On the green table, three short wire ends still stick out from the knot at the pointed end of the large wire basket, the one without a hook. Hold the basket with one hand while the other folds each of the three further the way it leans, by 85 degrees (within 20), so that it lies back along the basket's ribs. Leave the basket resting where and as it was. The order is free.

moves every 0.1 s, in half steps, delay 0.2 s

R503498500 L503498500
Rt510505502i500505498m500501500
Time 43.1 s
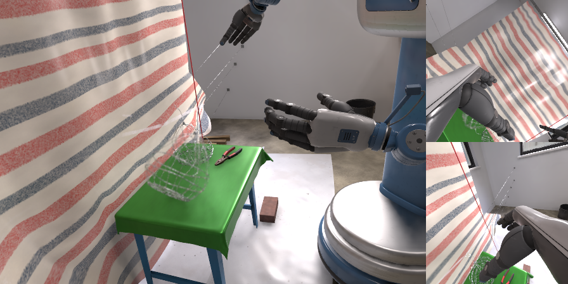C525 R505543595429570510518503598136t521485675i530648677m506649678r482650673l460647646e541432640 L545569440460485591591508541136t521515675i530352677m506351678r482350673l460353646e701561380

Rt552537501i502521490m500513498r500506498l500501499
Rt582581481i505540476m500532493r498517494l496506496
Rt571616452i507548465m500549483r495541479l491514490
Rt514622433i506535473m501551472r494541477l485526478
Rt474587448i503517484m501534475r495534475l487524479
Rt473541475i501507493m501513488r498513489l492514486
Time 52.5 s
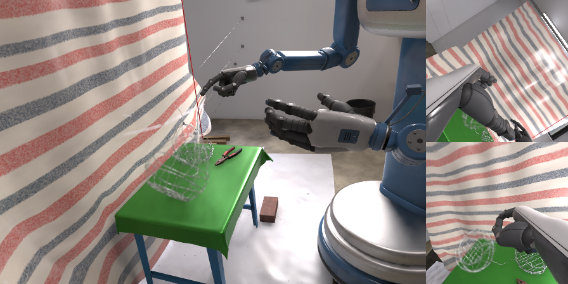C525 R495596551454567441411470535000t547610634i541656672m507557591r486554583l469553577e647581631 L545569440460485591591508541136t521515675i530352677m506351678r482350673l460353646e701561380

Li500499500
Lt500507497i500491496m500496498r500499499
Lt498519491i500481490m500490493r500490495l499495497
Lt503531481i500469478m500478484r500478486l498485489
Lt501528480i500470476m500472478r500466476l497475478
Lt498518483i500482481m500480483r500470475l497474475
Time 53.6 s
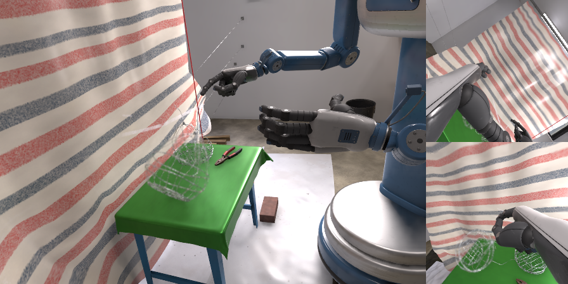C525 R495596551454567441411470535000t547610634i541656672m507557591r486554583l469553577e647581631 L545569440460485591591508541136t521553649i530316648m505316649r482314643l456322618e701561380

L467504527480502504500t500493506i500506504m500503502
L451506539472502505500t500498501i500501501m500501501
L440506549465502504500t500497502i500502502
L436508553462502504500t500491506i500506504m500504503
L435508552461502506500t501500500i500499500m500501501
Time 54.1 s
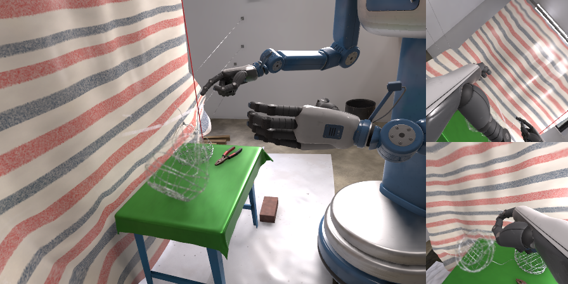C525 R495596551454567442411470535000t547610634i541656672m507557591r486554583l469553577e647581631 L535572448462500593591518537136t521549652i530320652m505319652r482318648l457326623e689561379

L436508550461502506500t500502498i500498499
L437506552461500506500t500505496
L436508553459500505500
L438508555459500505500m500499500
L436508553459502507500
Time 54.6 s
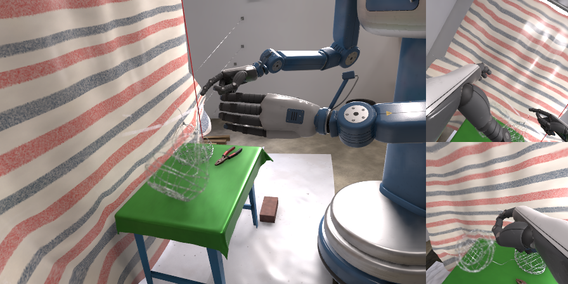C525 R495596551454567442411470535000t547610634i541656672m507557591r486554583l469553577e647581631 L518576461464528589590534526136t521548652i530320652m505320653r482319648l457326623e667556375

L438510555459502507500
L435508555461500506500
L436508556459500505500
L438508557459502505500
L438508555461502506500e376412510
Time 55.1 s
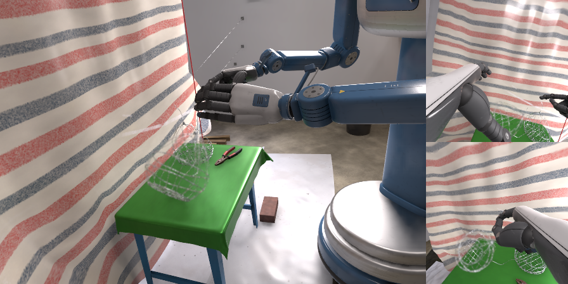C525 R495596551454567442411470535000t547610634i541656672m507557591r486554583l469553577e647581631 L500581475464554576589545510136t521548652i530320652m505319653r482319648l457326623e640544373

L438510557461502506500e374408521
L436510556459502507500
L438510557458502506500
L439510556459500505500
L439510556461500506500
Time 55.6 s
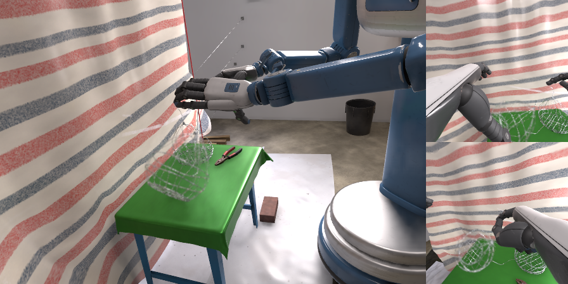C525 R495597551454567442411470535000t547610634i541656672m507557591r486554583l469553577e647581631 L483586488462574555586551491136t521548652i530320652m505319653r482319648l457326623e610524380

L441512557461502506500e392412584
L439512559459502507500e397414596
L442508556461502506500e406420604
L451510548466502505500e424436598
L460506537472500505500
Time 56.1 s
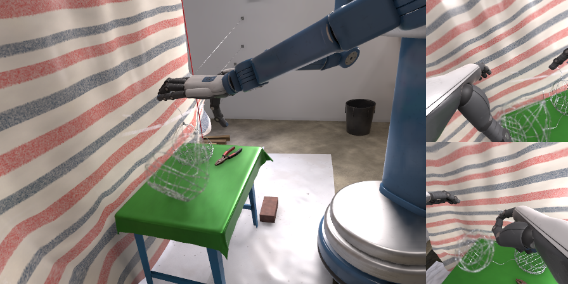C525 R495597551454567442411470535000t547610634i541656672m507557591r486554583l469553577e647581631 L466591502459586529583549473136t521548652i530320652m505319653r482319648l457326623e584504402

L474504528480500504500
L484500518486500504500
L495500509
L500498503
hold
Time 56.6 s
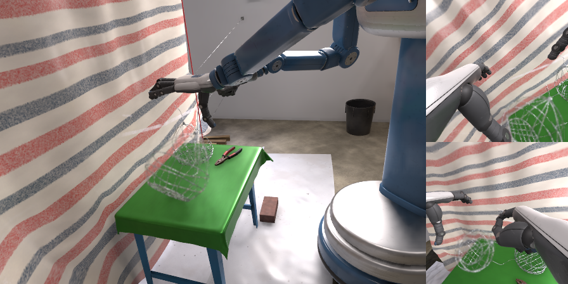C525 R495596551454567441411470535000t547610634i541656672m507557591r486554583l469553577e647581631 L459592508456588516581547464136t521548652i530320652m505319653r482319648l457326623e575496416

hold
hold
hold
L506494500
hold
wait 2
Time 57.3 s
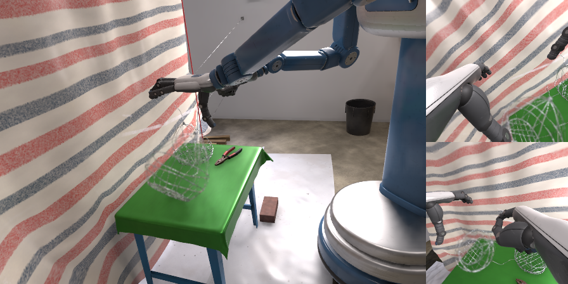C525 R495597551454567441411470535000t547610634i541656672m507557591r486554583l469553577e647581631 L459592508456588516581547465136t521548652i530320652m505319653r482319648l457326623e575496415

R503498500
R503506500e493510502 L504506498e496508507
R503522500e493524502 L504522498e496524507
R503540500e493540499 L503538500e498544506
R501550498e495548496 L501550498e500556506
R501552498e497548495 L501552498e500558506
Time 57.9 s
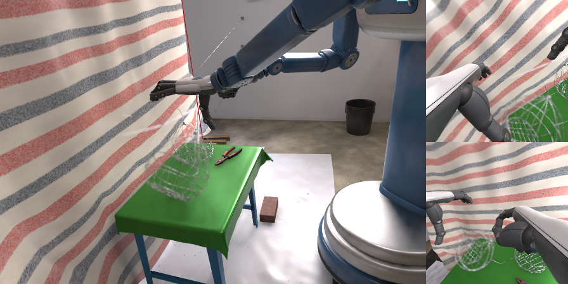C525 R495601551454567441411470535000t547610634i541656672m507557591r486554583l469553577e647585631 L459597508456588516581547465136t521548652i530320652m505319653r482319648l457326623e575500416

R503546497e495546496 L503548500500500500500e500556506
R504540498e496544499 L504538501e499548504
R503538500e494544500 L504538501e499546504
R502540501e493544499 L503538500e499546504
R503540500e493544499 L501540498e499546504
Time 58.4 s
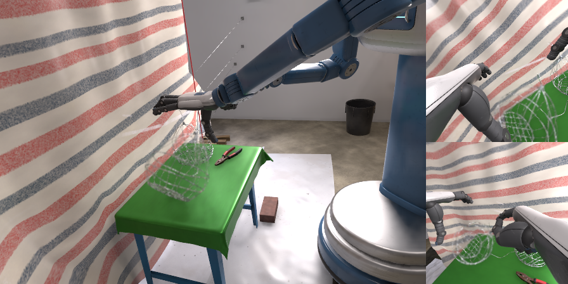C525 R495614551454567441411470535000t547610634i541656672m507557591r486554583l469553577e647597630 L459609508456588516581547465136t521548652i530320652m505319653r482319648l457326623e575512416

R503534500e493544502 L501534498e497540503
R503520500e489538504 L503520500e497528503
Re489520504
hold
hold
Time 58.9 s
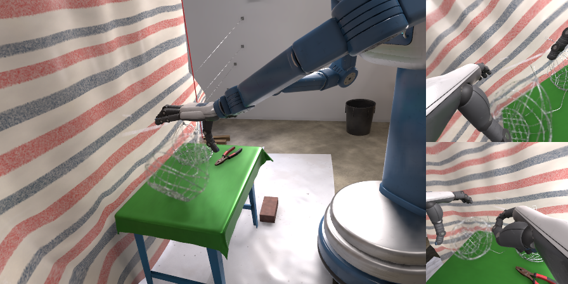C525 R495622551454567441411470535000t547610634i541656672m507557591r486554583l469553577e647606631 L459617508456588516581547465136t521548652i530320652m505319653r482319648l457326623e575520416

hold
hold
R498502496 L496514502
R494508492 L491530508
R488514490 L485550514
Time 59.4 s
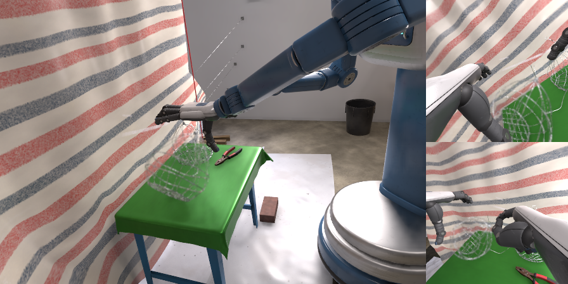C525 R495622551454567441411470535000t547610634i541656672m507557591r486554583l469553577e647606631 L458618508456588516581547464136t521548652i530320652m505319653r482319648l457326623e575521416

R485518490 L480560517499498502500
R483518489 L480566517499498502500
R485518487 L481564516e513594543
R488516490 L485558508e521598534
R491512489 L492550503e522588529
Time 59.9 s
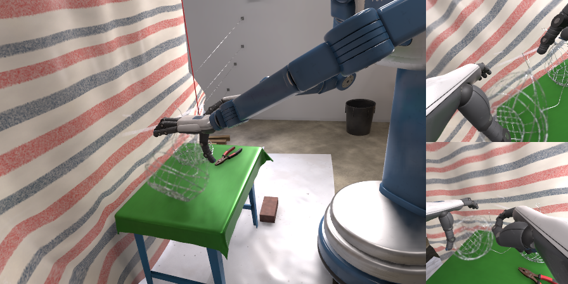C525 R490627548454567441411470535000t547610634i541656672m507557591r486554583l469553577e643609627 L453633512457589515582545464136t521548652i530320652m505319653r482319648l457326623e575537426

R492508494 L494536500e522570524
R495504496 L497524500e517552520
Le510532513
hold
L501496498
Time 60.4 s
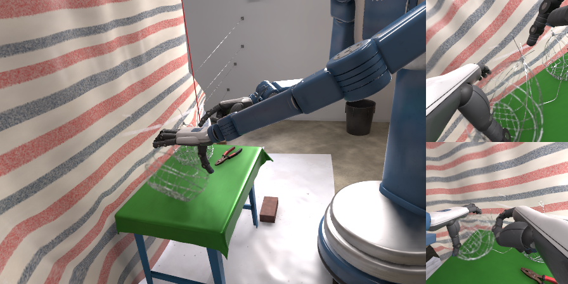C525 R488629547454567441411470535000t547610634i541656672m507557591r486554583l469553577e642610625 L451643513457589515581546464136t521548652i530320652m505319653r482319648l457326623e579551431

R501498498
R501498498
hold
hold
R503496497 L502496501
hold
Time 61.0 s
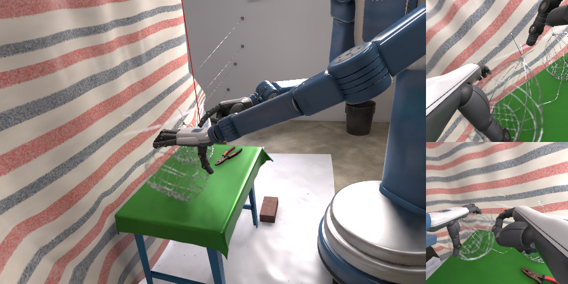C525 R488629547454567441411470535000t547610634i541656672m507557591r486554583l469553577e642610625 L451643513456589515581546465136t521548652i530320652m505319653r482319648l457326623e579551430

hold
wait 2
L501502498
L500508500
L499512502
L499510502
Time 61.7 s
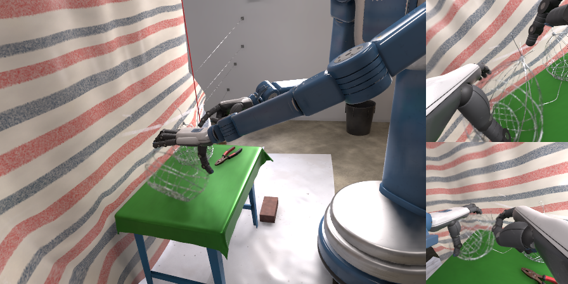C525 R488629546454567441411470535000t547610634i541656672m507557591r486554583l469553577e642610625 L451643513456589515581546465136t521548652i530320652m505319653r482319648l457326623e579552431

L498510499
L500512500
L500512500m500502500
L501510498
L503510497m500503501r501503502
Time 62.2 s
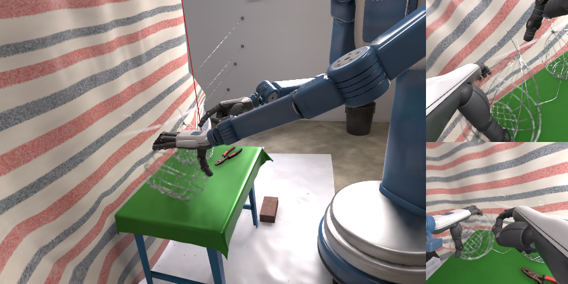C525 R488629546454567441411470535000t547610634i541656672m507557591r486554583l469553577e642610625 L450646514456588515581546464136t521549651i530319651m506317652r482316646l457326623e580555434

L501512498i500502501
L501514498r501504503
L501514498t501498502m499504502r501505503
Lt500497502i500503502m499502501r501503502l501500500
L501514498t500495504l501502503
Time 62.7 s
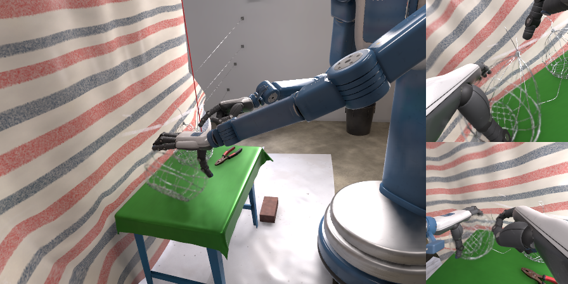C525 R488629546454567441411470535000t547610634i541656672m507557591r486554583l469553577e641610625 L449647514455588515581547465136t521551650i530318651m506318652r482315646l457326623e580557435

L501516498m500501500r501503502
hold
Li500504503r501504502
L501514498
hold
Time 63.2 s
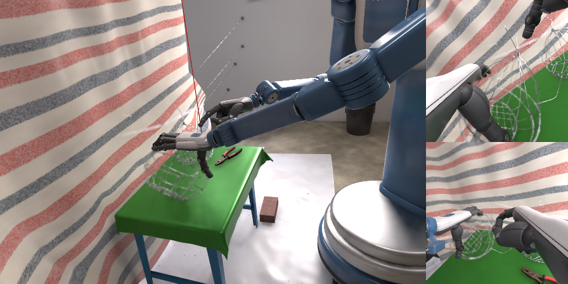C525 R488629546454567441411470535000t547610634i541656672m507557591r486554583l469553577e641610625 L449647514455588515581547464136t521551650i530317650m506318652r481314644l458328625e580557436

L501514498i499505503
Lm499502501r501503501
hold
Lr501502501
Lr501502501
R500498500 Li500505504m500501501
R489492504 L503514500
R477488509
R470484511 L501516498
R471484509502502501500
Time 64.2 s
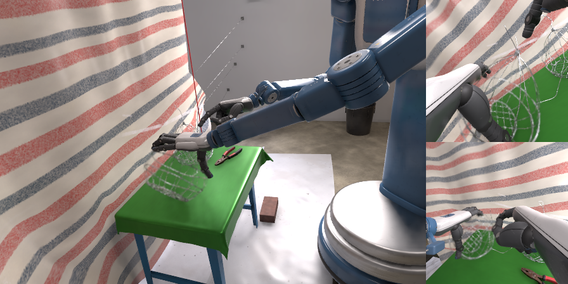C525 R486628547454567441411470535000t547610634i541656672m507557591r486554583l469553577e639610625 L449648514456588515581547465136t520551650i530316649m506318652r482313642l458328625e580557436

R478490505
R486498498
R485502495e476500503
R484504494e475500502
R484504494e477502496
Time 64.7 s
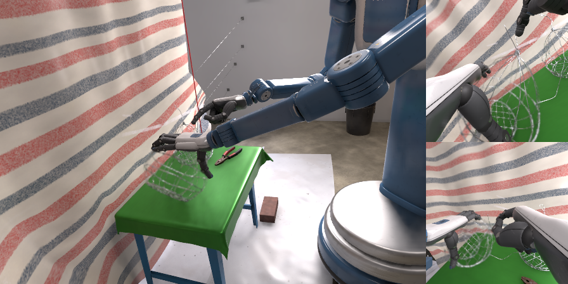C525 R480626548453567442412469536000t547610634i541656672m507557591r486554583l469553577e633610626 L449648514456588515581547465136t521551650i530316649m506318652r481312641l458328625e580557436

R488506492e481504492
R492504494i501501500e484502497
Re489500501 L503516500
R500500497500498497500
hold
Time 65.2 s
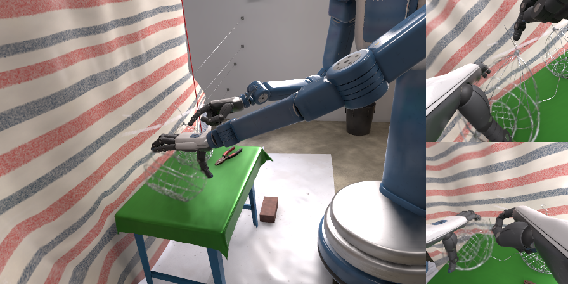C525 R477627547453566442412469536000t547610634i541656672m507557591r486554583l469553577e631611625 L449648514456589515582546465136t521551650i529315648m506318652r481312641l458328625e580557437

hold
R495502490
R490506487
R487510484
R489510485i500499500
